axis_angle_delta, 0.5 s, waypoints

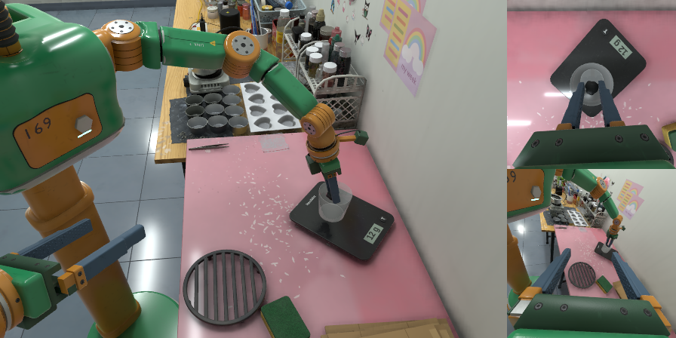R 354 -70 1154, -21 91 -36, 91 32 27, 80. L 433 424 872, 19 20 -96, 77 -64 2, 27. Camera 690 -183 1544, -47 56 -68, 77 64 0

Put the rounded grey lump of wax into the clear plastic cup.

right position: 0.0 0.0 0.0; rotation: 0.82 -0.51 0.27 0.1
left position: 0.7 0.9 -3.4; rotation: 0.65 -0.75 -0.13 0.2; gripper: 2.4
